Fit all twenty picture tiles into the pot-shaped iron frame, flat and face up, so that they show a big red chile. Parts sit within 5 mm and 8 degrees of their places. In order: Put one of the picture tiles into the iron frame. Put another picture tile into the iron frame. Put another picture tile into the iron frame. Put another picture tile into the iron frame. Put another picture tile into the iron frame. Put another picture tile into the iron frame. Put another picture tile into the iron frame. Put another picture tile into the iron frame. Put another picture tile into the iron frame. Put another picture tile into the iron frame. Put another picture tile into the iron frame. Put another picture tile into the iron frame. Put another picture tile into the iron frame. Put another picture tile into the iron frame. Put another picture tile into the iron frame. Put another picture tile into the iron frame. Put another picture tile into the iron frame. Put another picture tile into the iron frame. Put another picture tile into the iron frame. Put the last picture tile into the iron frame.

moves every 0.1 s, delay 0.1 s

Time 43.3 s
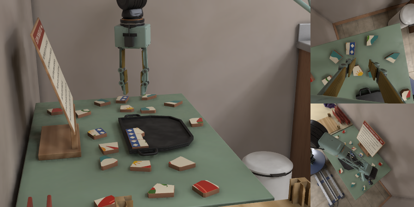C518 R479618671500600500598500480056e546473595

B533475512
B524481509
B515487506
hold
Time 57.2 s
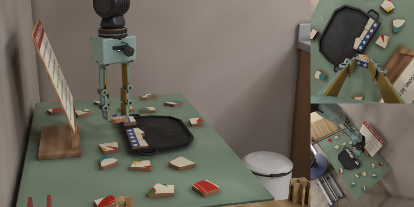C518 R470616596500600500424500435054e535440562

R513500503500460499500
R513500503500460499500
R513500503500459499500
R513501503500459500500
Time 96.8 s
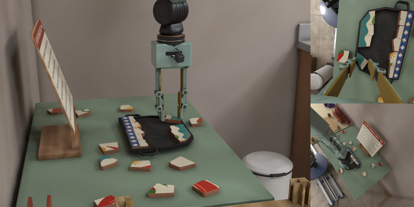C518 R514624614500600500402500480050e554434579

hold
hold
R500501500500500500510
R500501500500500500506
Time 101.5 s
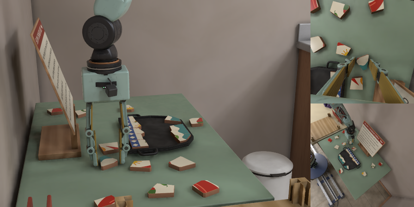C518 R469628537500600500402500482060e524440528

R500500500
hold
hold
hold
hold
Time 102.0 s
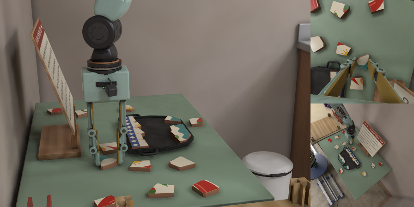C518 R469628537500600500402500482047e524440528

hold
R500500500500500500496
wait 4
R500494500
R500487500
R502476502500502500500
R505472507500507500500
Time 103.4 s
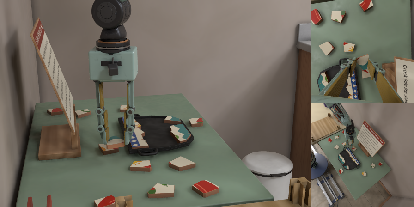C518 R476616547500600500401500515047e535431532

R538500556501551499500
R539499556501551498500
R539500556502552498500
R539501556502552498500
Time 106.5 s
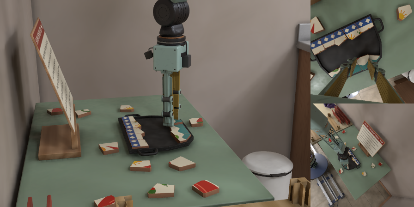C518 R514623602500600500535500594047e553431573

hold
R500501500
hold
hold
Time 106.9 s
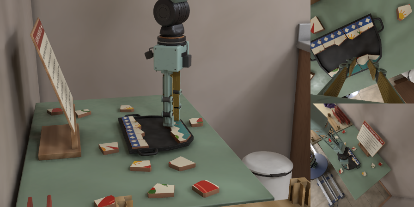C518 R514623602500600500535500594053e553431573

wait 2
R500496500
R499491500500500500515
R497487501500498500500
R492487504500494500500
R478491512500482500500
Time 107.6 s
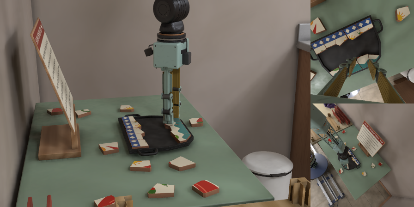C518 R514620602500600500534500594053e555430571

R462496520500469500500
R451500526500460499500
R448500527500457500500
R448501527500456501500
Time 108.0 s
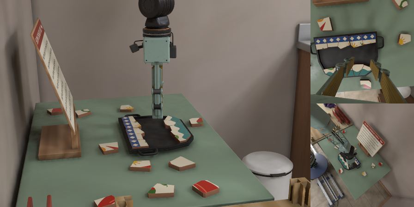C518 R500618609501600500496500600068e550433572

R447501528500456502500
R447501528501456502500
R447500527501456502500
R447501527501456502500
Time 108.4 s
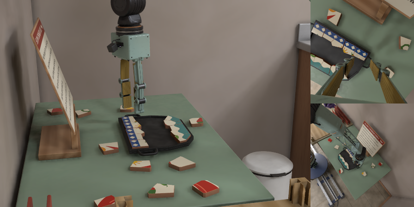C518 R479618621502600499438502578068e540443577

R448501528501457502500
R447501528501457503500
R447503527501457503500
R448503527501457503500
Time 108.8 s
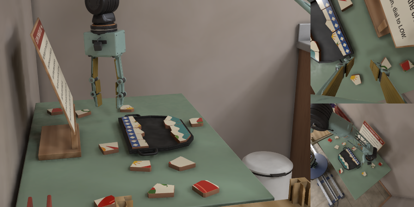C518 R457618632502600499403502526068e530456582

R453505524501462503500
R461507520501469503500
R474507513501479503500
R486507507502489502500
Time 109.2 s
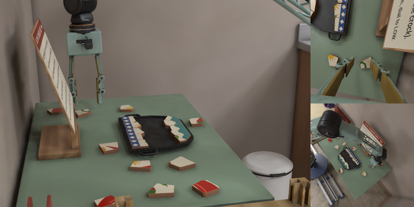C518 R438619641502600498404501472068e520472587

R495504503502496502500
hold
hold
hold
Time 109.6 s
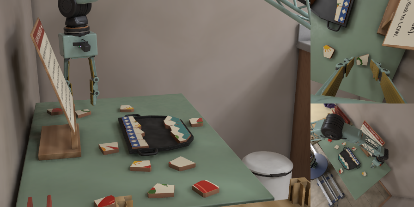C518 R435621643501600500408501462068e518475588

hold
R500501500
R500503500
R500505500
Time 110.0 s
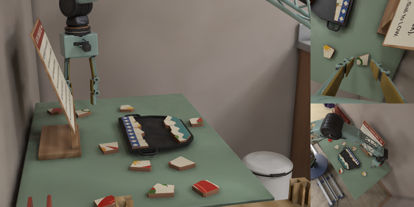C518 R435621643500600500408500462068e518475588

R500510500
R500513500
R500514500
R501510500
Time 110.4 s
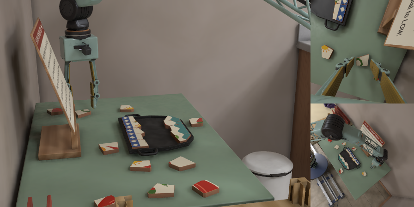C518 R435625643500600500408500462068e517477589

R501506500
R500504500
hold
hold
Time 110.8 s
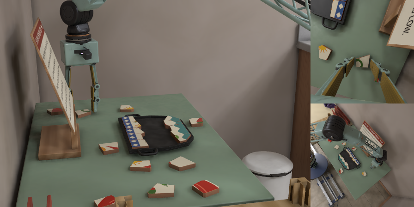C518 R435628643500600500408500462068e517478589

R500500500500500500483
hold
hold
hold
hold
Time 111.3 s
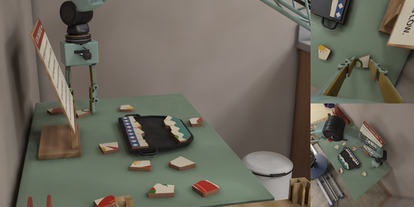C518 R435628643500600500408500462054e517478589

hold
R500500500500500500496
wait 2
R500494500
R501487500
R503476499
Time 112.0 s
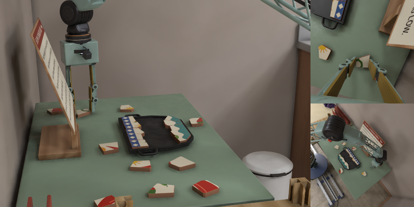C518 R435627643500600500408500462054e517478589

R507471497
R520475492500499500500
R533485485499498500500
R543494473499492499500
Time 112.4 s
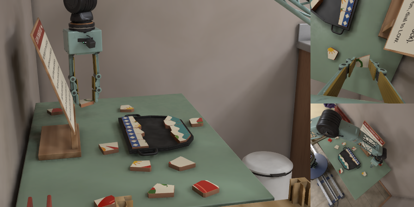C518 R440617641499600501408500461054e521469586

R545497462499485499500
R543499452500478498500
R541499446499473497500
R539499443499471497500
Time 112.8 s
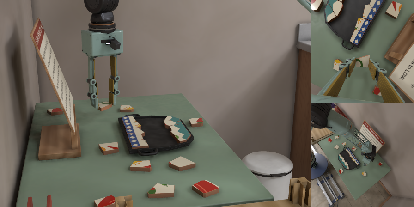C518 R460616622498600502423499436054e533449576

R538500443498471497500
R538500443498470498500
R538500443498470497500
R538499443498471497500
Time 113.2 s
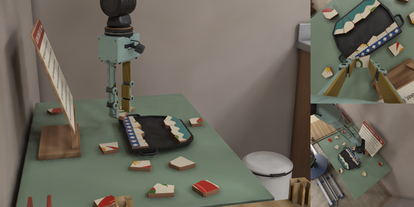C518 R474616602498600502451501413054e538440566

R538500443498471497500
R538500444498471498500
R537502445498471498500
R533504452498475498500
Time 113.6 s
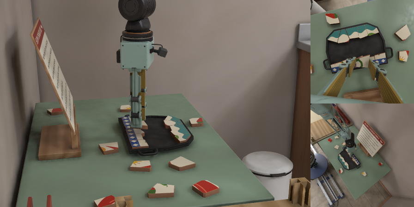C518 R490616579498600502490502400054e544430554

R527507460498479498500
R517508473498486498500
R510508485498491498500
R503506494
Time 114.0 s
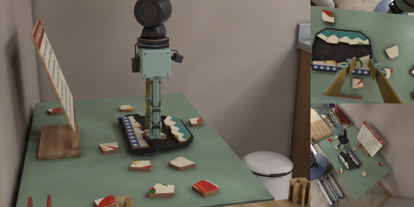C518 R500619564499600502517502401054e546426546

hold
hold
hold
R500501500
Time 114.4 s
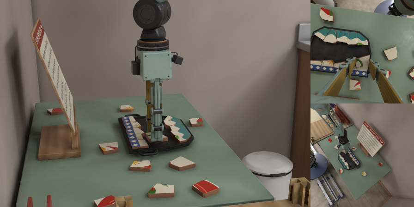C518 R500620563500600500519500402054e544427546

hold
hold
R500501500
R499503500
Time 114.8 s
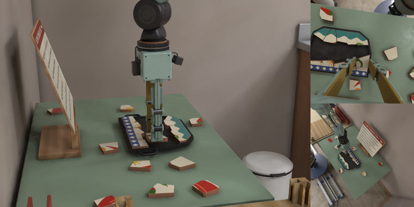C518 R500620563500600500519500402054e544427546

R499505500
R500506500
R501507500
R500507500
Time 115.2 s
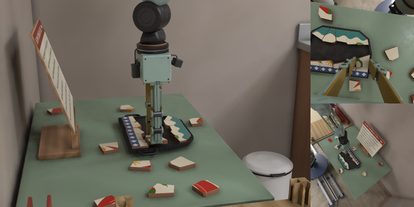C518 R500623563500600500519500402054e542429547

R499505499
R499503498
R499502498
R499502499
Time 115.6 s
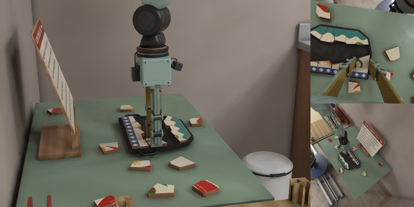C518 R500624563500600500519500402054e541430547

hold
hold
R500501500500500500510
R500500500500500500506
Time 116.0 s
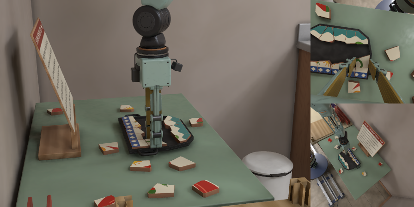C518 R500625563500600500519500402054e540431547

hold
hold
hold
hold
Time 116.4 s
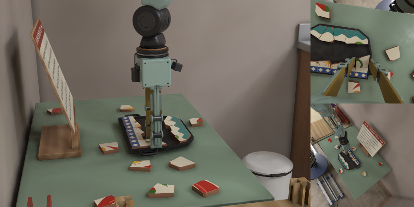C518 R500625563500600500519500402060e540431547

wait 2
R500495500
R500489500500500500511
R501484497500498500500
R501484492500496500500
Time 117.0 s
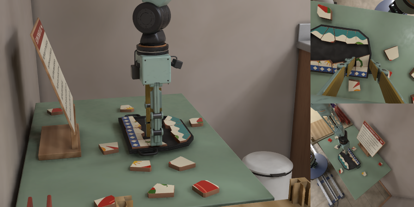C518 R500622563500600500519500402068e542429546

R502489475500488500500
R503495457500480500500
R505500442500473500500
R506500435500469500500
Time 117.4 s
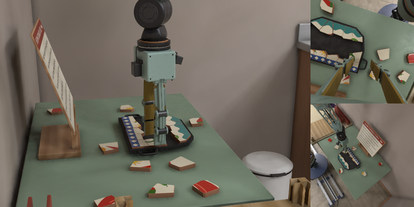C518 R501618550500600501539501408071e545425539

R507500432499467500500
R506500432498468499500
R506501433498468499500
R506501434498469499500
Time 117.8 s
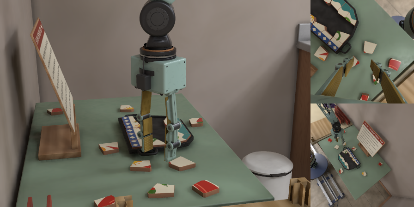C518 R503618523500600502576502434071e544423520

R506503441497472499500
R505506451497477499500
R503507466497484499500
R503506479497490500500
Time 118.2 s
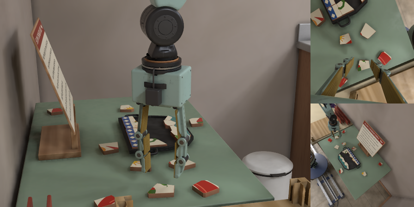C518 R505620500500600503594501467071e544423503

R501504492
R500503498
hold
hold
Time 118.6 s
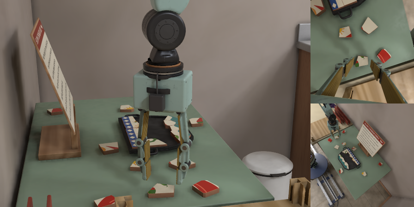C518 R506621497499600501596501472071e542424500

hold
R500502500500499499500
R501505501
R500510501500499500500
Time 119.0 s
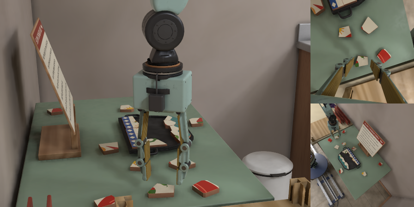C518 R506622497500600500596500473071e541425501

R500513501
R500513500
R500510500
R501506500
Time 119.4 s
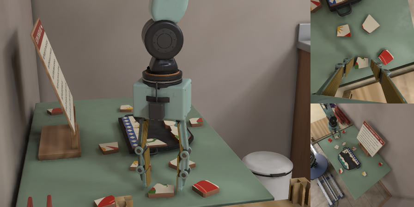C518 R506627497500600500596500473071e537429500

hold
R500501500
R500500500500500500482
hold
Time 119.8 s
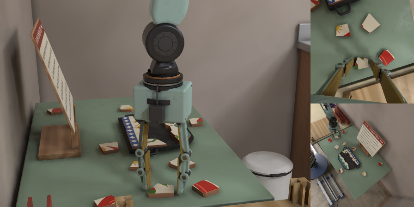C518 R506628497500600500596500473071e536429500

hold
hold
hold
hold
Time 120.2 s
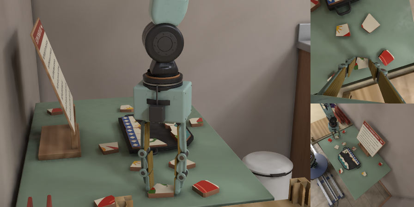C518 R506628497500600500596500473057e536429500

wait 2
R500494500
R500487501
R501477503500501500500
R501472508500503500500
R502476525500510500500
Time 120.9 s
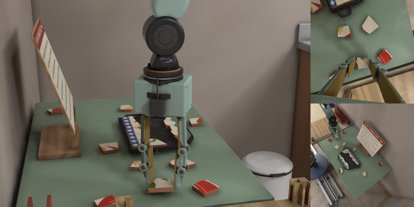C518 R506623498500600500596500473057e541425501

R503486543500517500500
R505496558500523499500
R507499565500527499500
R507500568502528499500
